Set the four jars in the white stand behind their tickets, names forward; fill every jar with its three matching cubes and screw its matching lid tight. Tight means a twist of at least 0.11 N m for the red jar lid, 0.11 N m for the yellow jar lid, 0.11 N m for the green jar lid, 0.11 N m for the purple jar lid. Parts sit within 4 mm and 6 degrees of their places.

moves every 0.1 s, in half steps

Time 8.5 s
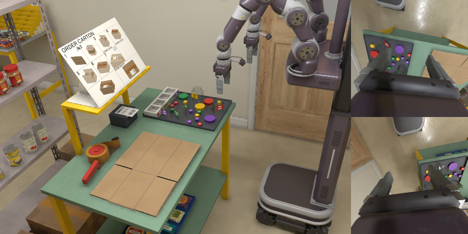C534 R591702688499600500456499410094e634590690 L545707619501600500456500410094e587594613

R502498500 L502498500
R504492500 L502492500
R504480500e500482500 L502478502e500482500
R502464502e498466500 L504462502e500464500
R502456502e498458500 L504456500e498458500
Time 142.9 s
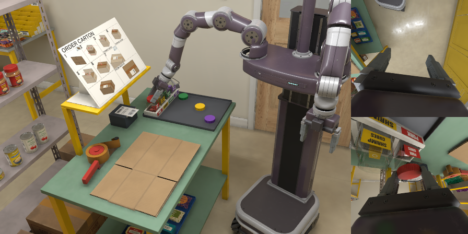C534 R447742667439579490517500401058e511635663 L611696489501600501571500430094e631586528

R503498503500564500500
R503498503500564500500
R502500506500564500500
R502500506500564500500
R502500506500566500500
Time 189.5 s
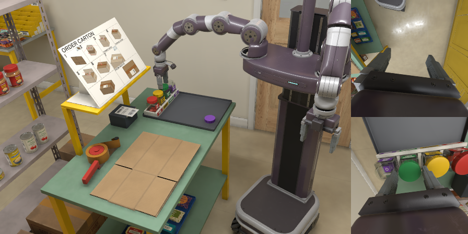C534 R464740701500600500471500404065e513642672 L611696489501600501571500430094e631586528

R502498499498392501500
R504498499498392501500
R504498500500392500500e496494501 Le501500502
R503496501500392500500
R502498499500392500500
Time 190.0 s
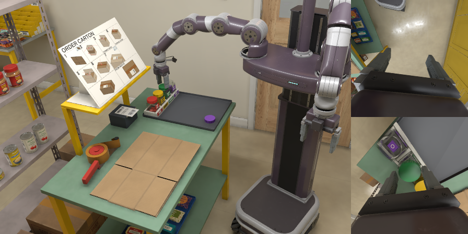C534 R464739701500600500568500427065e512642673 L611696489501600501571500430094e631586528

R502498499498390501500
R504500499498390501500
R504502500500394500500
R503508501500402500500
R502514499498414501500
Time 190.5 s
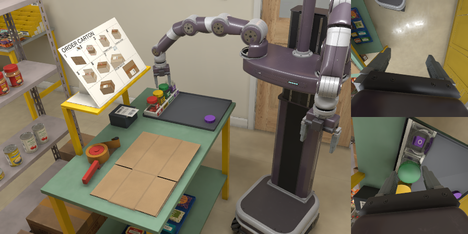C534 R464741700501600500599499517065e512643672 L611696489501600501571500430094e631586528

R502514499499436503500
R503508501501458502488
R503502501500478500500
hold
hold
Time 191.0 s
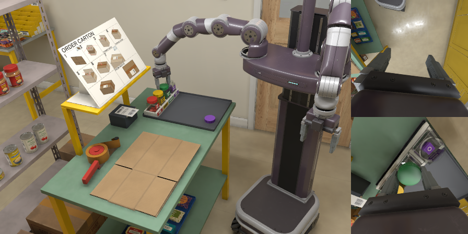C534 R464743701500600500590500543058e512645672 L611696489501600501571500430094e631586528

R504498499501506502500
R502498499500524500500
R502498499500546500500
R502498499500572500500
R502498499500592500500
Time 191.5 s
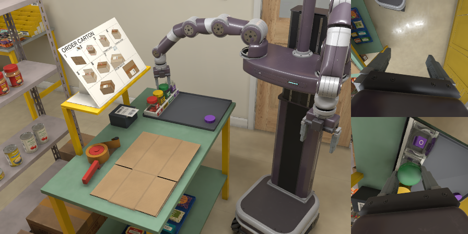C534 R464743701500600500600500501058e513645673 L611696489501600501571500430094e631586528

R502500499502602499500
R502500499502606499500
R502500499503608501500
R503500501501608502500
R503500501500610500500
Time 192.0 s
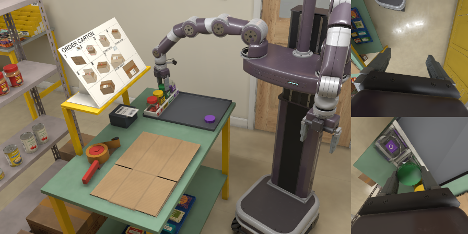C534 R464743700500600500553500415058e513645673 L611696489501600501571500430094e631586528

R502500499502610499500
R502500499502608499500
R502500499502608499500
R503500501502608499500
R503500501502608499500
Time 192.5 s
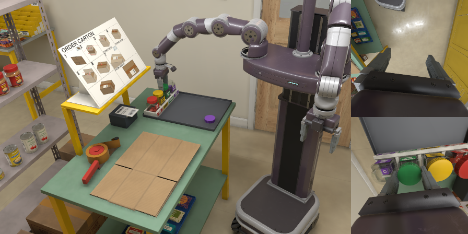C534 R464744700500600500462500407058e513646672 L611696489501600501571500430094e631586528

R503500501502608499500
R503500501502610499500
R503500501502610499500
R504500500502608499500
R504500500502608499500
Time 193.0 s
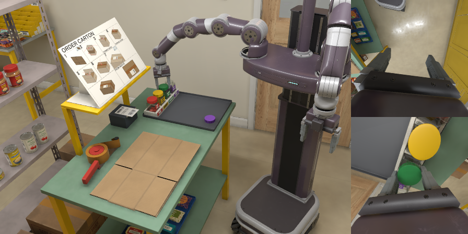C534 R464744700500600500401500486058e513646672 L611696489501600501571500430094e631586528

R504500500502608499500
R504500500502608499500
R504500499502608499500
R504500499502600499500
R504500499500586500500
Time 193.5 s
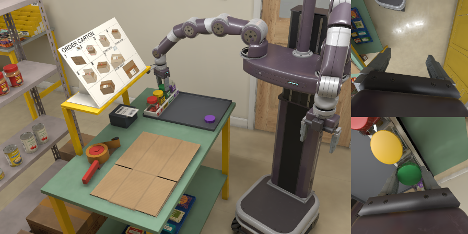C534 R464744701500600501436499577058e513646672 L611696489501600501571500430094e631586528

R504500499500564500500
R504500499500542500500
R504500499499520498500
R502500499497506499500
hold
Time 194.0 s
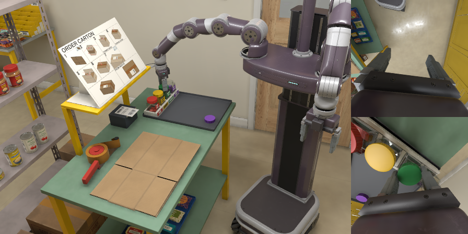C534 R464744701500600500467500594058e513646672 L611696489501600501571500430094e631586528

R504500499
R504500499500498500510
R504500499500498500507
hold
hold
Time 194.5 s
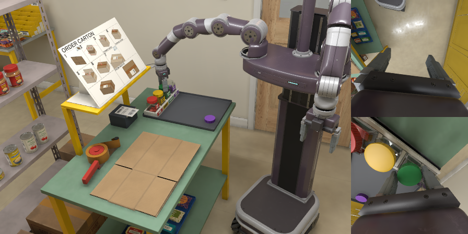C534 R464744700500600500467500594065e513646672 L611696489501600501571500430094e631586528

R503494501500496500500
R502486499500476500500
R502478499498450501500
R502478499498422501500
R503484501498402501500
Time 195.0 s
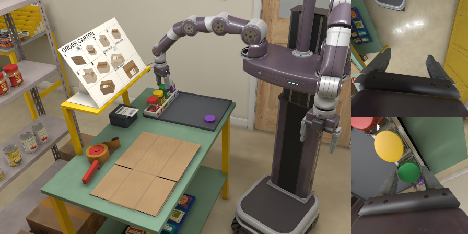C534 R464741700500600500428500569065e513643672 L611696489501600501571500430094e631586528

R503492501500392500500
R504500500500390500500
R504508499498396501500
R502514499498406501500
R502514499500430500500
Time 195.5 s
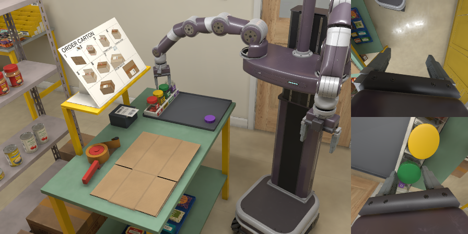C534 R464743701500600500402500481065e513645672 L611696489501600501571500430094e631586528

R502510499500454500488
R504504499500478500500
R503498501500494500500
hold
R502498499500504500500
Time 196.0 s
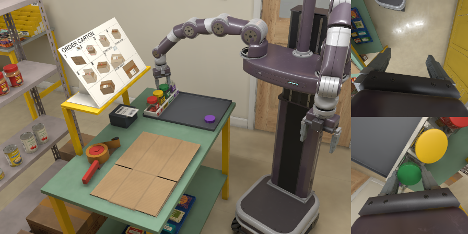C534 R464744700500600500406500467058e513647672 L611696489501600501571500430094e631586528

R502498499500524500500
R502498499500550500500
R503498501502578499500
R503498501503598501500e494490502
R502498499503608501500
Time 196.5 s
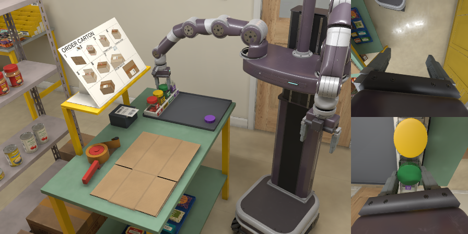C534 R464744701500600500402500522058e512646672 L611696489501600501571500430094e631586528

R502498499500610500500
R502498499500604500500
R503498501503594501500
R502498499503570501500
R502498499500546500500
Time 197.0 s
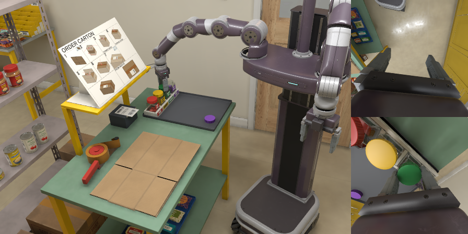C534 R464744700500600500461500592058e512646672 L611696489501600501571500430094e631586528

R502496499500524500500
hold
hold
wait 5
R504496499500500500510
R504496499500500500507
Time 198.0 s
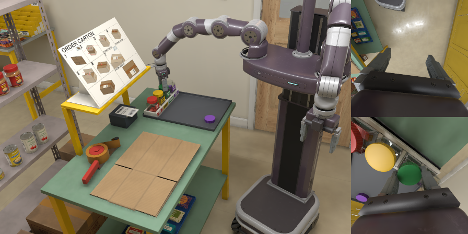C534 R464744700500600500467500594066e512645672 L611696489501600501571500430094e631586528

hold
R503498501
R503494501498488501500
R503484501498466501500
R502478499501442502500
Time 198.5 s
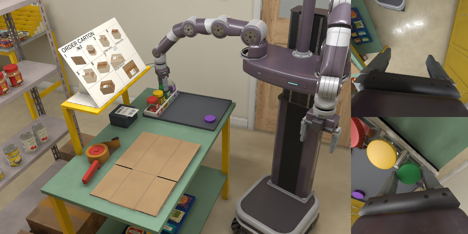C534 R464743701500600500455500590065e512644673 L611696489501600501571500430094e631586528

R502480499501420502500
R504486499498404501500
R503492501497396499500
R503498501500394500500
R502500499500394500500
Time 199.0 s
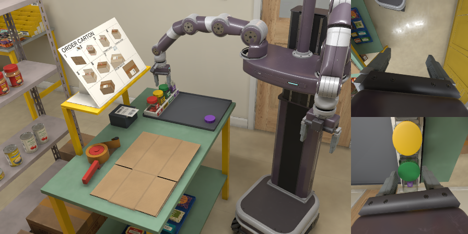C534 R464740701500600500402500521065e512642673 L611696489501600501571500430094e631586528

R504498499498394501500
R504496499498392501500
R503496501500394500500
R502498499500394500500
R504498499497394499500
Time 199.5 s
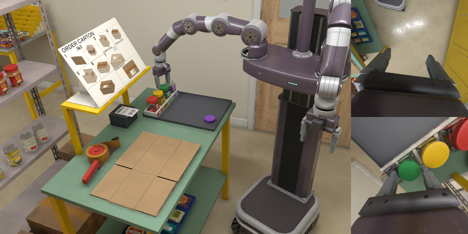C534 R464740700500600500432500427065e512642672 L611696489501600501571500430094e631586528

R503496501500392500500
R503498501500392500500
R502500499498394501500
R502506499498400501500
R504514499500408500500
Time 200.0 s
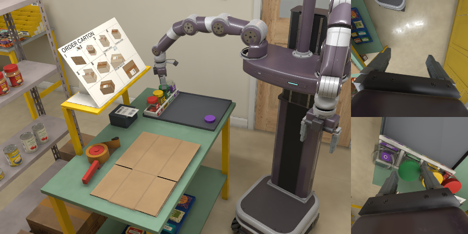C534 R464740700500600500516500401065e513643673 L611696489501600501571500430094e631586528

R502514499500426500500
R503510501500448500500
R503504501501470502488
R503500501501488502500
hold
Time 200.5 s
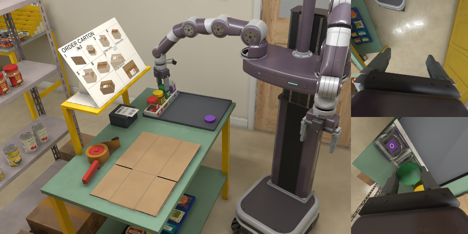C534 R464744700500600500564500423058e512645672 L611696489501600501571500430094e631586528

hold
R504498499500514500500
R504498499500534500500
R504498499500558500500
R502498499500580500500
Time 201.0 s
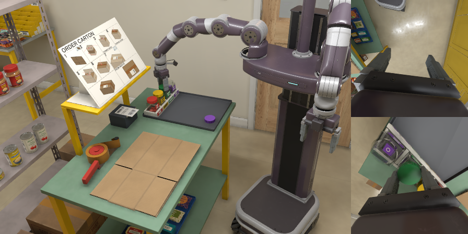C534 R464744700500600500543500410058e512645672 L611696489501600501571500430094e631586528

R502498499500596500500
R502498499500602500500
R502498499500606500500
R504498499500608500500
R504498499500608500500
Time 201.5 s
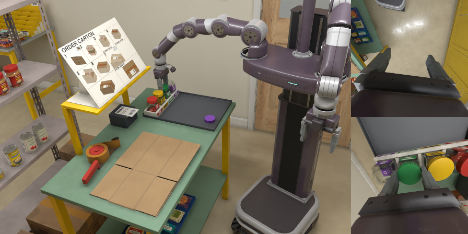C534 R464744700500600500449500414058e512646672 L611696489501600501571500430094e631586528

R502496499500606500500
R502496499501606502500
R502498499501606502500
R504498499500608500500
R502496499502606499500
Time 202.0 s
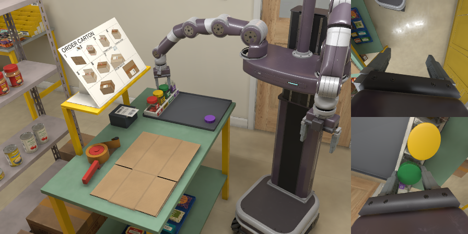C534 R464744700500600500400500500058e513646672 L611696489501600501571500430094e631586528

R502496499502606499500
R502496499501608502500
R502498499501602502500
R502496499500592500500
R502496499500574500500
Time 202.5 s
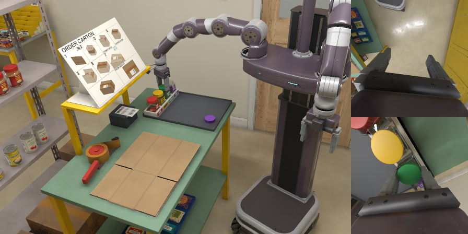C534 R464744700500600500436500577058e513646672 L611696489501600501571500430094e631586528

R502496499500556500500
R502498499500536500500
hold
hold
hold
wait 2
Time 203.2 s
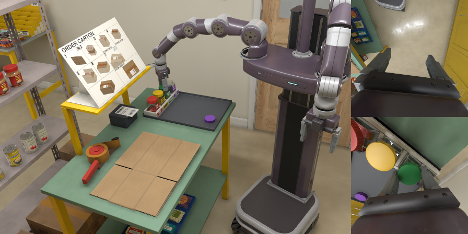C534 R464744700500600500464500593058e513646672 L611696489501600501571500430094e631586528

hold
hold
R504500500500506500510
R504500500500506500507
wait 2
R502486499502498499506
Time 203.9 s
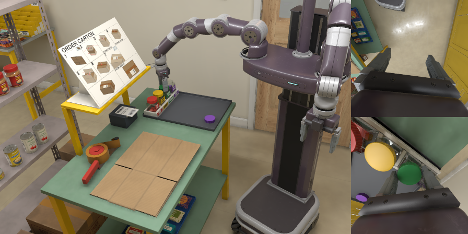C534 R465744700500600499467501594065e513646673 L611696489501600501571500430094e631586528

R506468498501496502500
R515466490501482502500
R529478481500460500500
R544490469499434498500
R557494458497412499500
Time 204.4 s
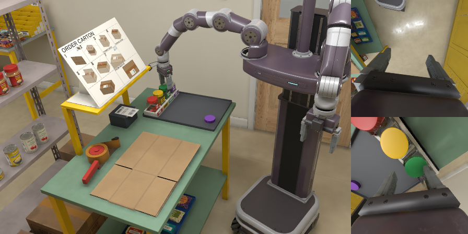C534 R470739696500600501440499580071e514634671 L611696489501600501571500430094e631586528

R565496450497402499500
R567496450497398499500
R569496449497396499500
R569498449498394501500
R567502450500396500500
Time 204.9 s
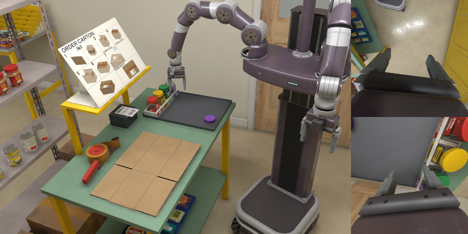C534 R487739683499600500400499494071e517621667 L611696489501600501571500430094e631586528

R564506449499396498500
R562512443499398498500
R561522439497404499500
R565530433497422499500
R569534428499450498500
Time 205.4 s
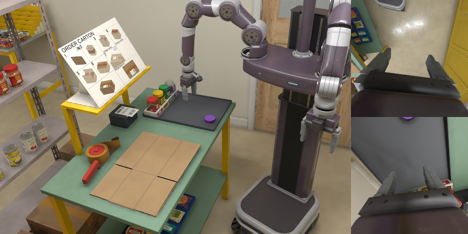C534 R502743668500600500438500422071e518619660 L611696489501600501571500430094e631586528

R572536424500468500500
R570536425500476500500e468534459 Le501500502
R569534428500478500500
R563532434498480501500
R553526446497484499500
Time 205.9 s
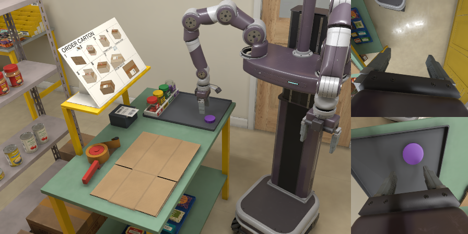C534 R522755646500600501465501406071e512629647 L611696488501600501571500430094e631586528

R539518462498490501500
R524510478498494501500
hold
hold
hold
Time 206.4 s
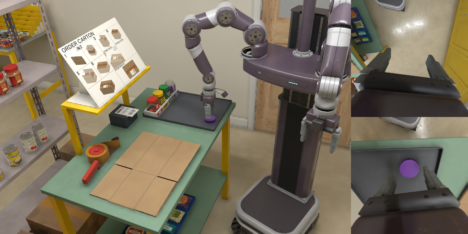C534 R527757640500600500471500404071e511633642 L611696488501600501571500430094e631586528

hold
R502498499
hold
hold
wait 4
R501500502
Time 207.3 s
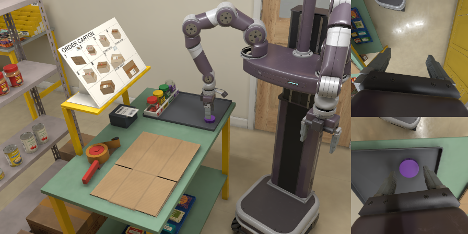C534 R527757640500600500470500404071e511633642 L611696488501600501571500430094e631586528

hold
hold
hold
R503516501
R501536502
R503538501
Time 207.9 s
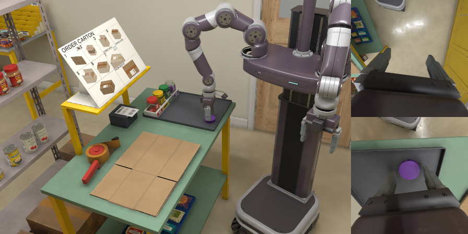C534 R527762640500600500470500404071e510638642 L611696488500600501571500430094e631586528

R503528501500500500460
R503514501500500500460
R503504501501500502460
R503502501500500500490
R503498501500500500490
